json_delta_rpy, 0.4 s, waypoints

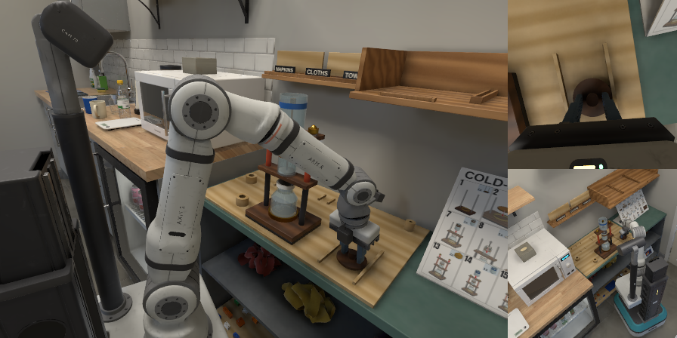R 505 -96 41, 25 4 -97, 18 -98 0, 36. Base. Camera -2 -472 520, 43 81 -40, 89 -46 4

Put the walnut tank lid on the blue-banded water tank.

{"arm": {"position": {"x": 0.1, "y": 0.0, "z": -0.3}, "grip": 0.00}}
